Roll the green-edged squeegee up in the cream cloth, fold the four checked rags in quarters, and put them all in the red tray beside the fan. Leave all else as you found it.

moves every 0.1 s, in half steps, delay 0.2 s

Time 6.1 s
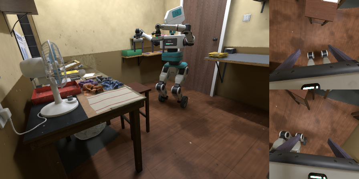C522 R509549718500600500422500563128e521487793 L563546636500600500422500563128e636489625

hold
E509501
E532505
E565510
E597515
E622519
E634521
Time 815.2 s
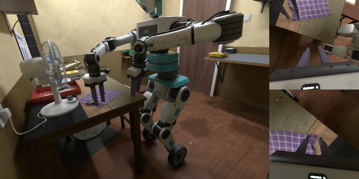C522 R440590423500600500451500413046e450510497 L494573415485595527552484584039e573498368

R474474576502512501500 L474508574490498492500
R474474576503512499500 L474508574489498494497
R476476576501512498500 L474510574491496495500
R475478576501512498500 L474512569491496495497e403496541
R476480574501510498500 L473512565491498495500
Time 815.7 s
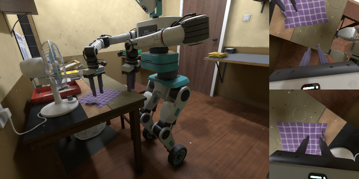C522 R433582442500600500442500419046e436505517 L487576435490598517549490587030e546498372

R475486576503508499500e482486570 L474514558493498495497
R475492578503508499500e487486570 L474518552493498495500
R475494578500508500500 L475520550493500495497
R475494578500508500500 L474520552494500498500
R475494578503508499500 L473518550494498498497
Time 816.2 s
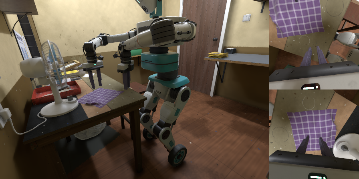C522 R426578464500600500435500424046e430502538 L480579452496600509546494589024e523498384

R475494576503508499500 L473518550493498495500
R475494578500508500500 L472520551493500495497
R475494576500508500500 L475518548494500498500
R480494559e509488550 L481514538496500499497
R487496540503504499500 L486510527496500499500
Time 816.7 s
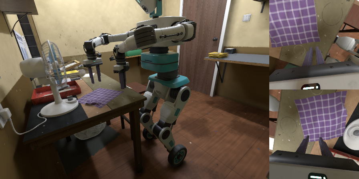C522 R420576485500600500429500430046e430501559 L472585467500600502545498589015e508502400

R492498521 L493504512498500499497
L499500504
L500500500501500503497
hold
L500500500500500500500
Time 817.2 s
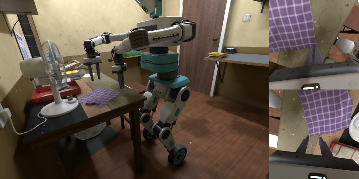C522 R416575495501600500426501432046e432499568 L469587473501600500545500589007e503504408

hold
L500502500
L499510502e499500504
L497518503e494500511
L496520505e497510507
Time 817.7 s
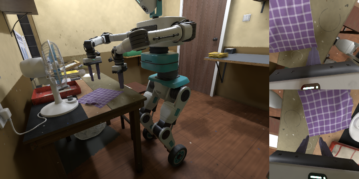C522 R416575495501600501427501432046e432499567 L469587473501600500545500589000e503504408

L495520507e496514509
L495520507
L496520505
L497512503
hold
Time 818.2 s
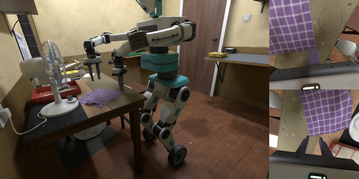C522 R416575495500600501427501432046e432499567 L468593474501600500545500589000e502506410

hold
hold
L500500500
L500504500
L500506500
L500506500
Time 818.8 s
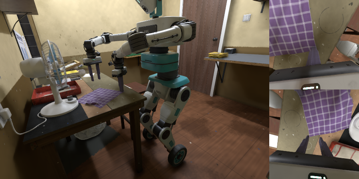C522 R416575495501600501427501432046e432499567 L468594475501600500545500589000e502507411

L500506500
L500508500
L505508498
L513508494500504500500
L524506488501508498500
L534506483499512497500
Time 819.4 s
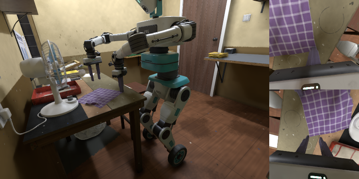C522 R416575495500600501427501432046e432499567 L468595475500600500545500589000e502508411

L537506482498514499500
L539506481498514499500
L540506479501514498500
L538506478501514498500
L536506477499512497500
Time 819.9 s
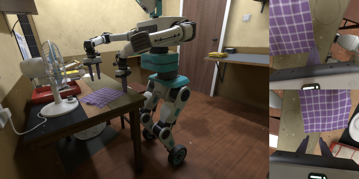C522 R416575495501600500427501432046e432499567 L476595471500600500555500584000e505507405

L536506477499512497500
L535506475499514497500
L536506473499514497500
L535506475498512499500
L533506474500512500500
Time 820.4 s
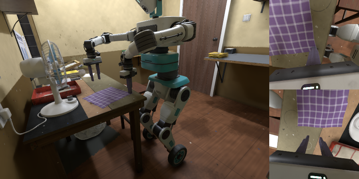C522 R416575495501600500427501432046e432499567 L485595466500600500565500576000e510506398

L531506475501510498500
L524506481499508497500
L515506489
L509506493499502497500
hold
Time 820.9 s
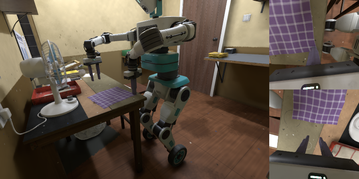C522 R416575495501600501427501432046e432499567 L492595460500600500572500569000e515505392

hold
hold
R509504493 L501500496498500499540
R519508484 L501494496498500499540
R527512474500502500500 L501484498500500500540
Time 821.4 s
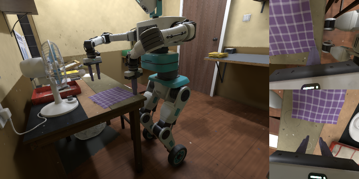C522 R416575495500600501426501432046e432499567 L493595459501600500573500569000e515504391

R531516469 L498476499500500500540
R534516466500502500500 L489474496500500500523
R534516468500502500500 L475474488
R534518468500502500500 L453474476
R533518470498502499500 L439476468500502500500
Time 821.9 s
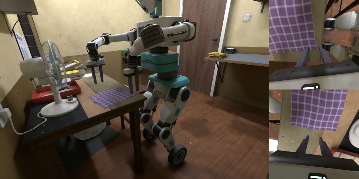C522 R425579487501600501425501433046e431501561 L492590458501600500573500568047e516502391

R526518476498502499500 L439486468
R520520482500502500500 L444496472
R519522484500502500500 L450506475499502502500e493498508
R519520484 L453510478
R519520484 L455512479
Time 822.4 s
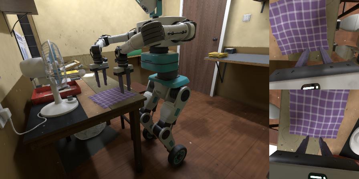C522 R432584480501600500424501435046e430504554 L476586451501600500574499568047e516499390

R516520485500502500500 L457514479500502500500
R513514488 L466510483
R510510491 L477506487
L488502493
hold
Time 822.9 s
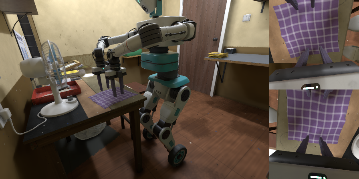C522 R436589476500600500423501436046e430507550 L466589445501600500575499566047e514501392

hold
hold
hold
R500510500 L500510500
R502520501 L498520499
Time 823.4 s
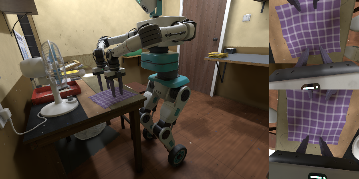C522 R437589476501600500423501436046e430507549 L465589445501600500575500566047e514501393

R502524501 L498524499
R500520500 L498522499
R502512501 L500514500
hold
hold
